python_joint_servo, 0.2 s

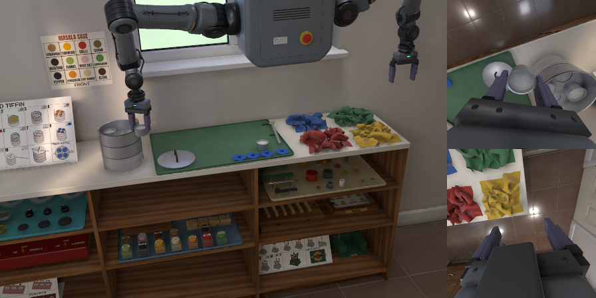R joints 14 123 -70 115 -31 12 96, 166 -627 1125, 0 0 -100, 0 -100 0, 94. L joints 54 113 -100 120 -45 -8 62, 153 553 1052, 0 0 -100, 50 87 0, 55. Torso joints 638. Base. Camera -1623 566 1822, 87 -17 -45, -22 -98 -4
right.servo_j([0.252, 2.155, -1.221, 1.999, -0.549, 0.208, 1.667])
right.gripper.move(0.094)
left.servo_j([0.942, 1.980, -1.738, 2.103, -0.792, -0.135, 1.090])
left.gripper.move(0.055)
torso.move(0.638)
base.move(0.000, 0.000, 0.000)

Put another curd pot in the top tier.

right.servo_j([0.252, 2.154, -1.220, 1.999, -0.550, 0.207, 1.668])
left.servo_j([0.971, 1.952, -1.693, 1.945, -0.852, -0.029, 1.056])
left.gripper.move(0.045)
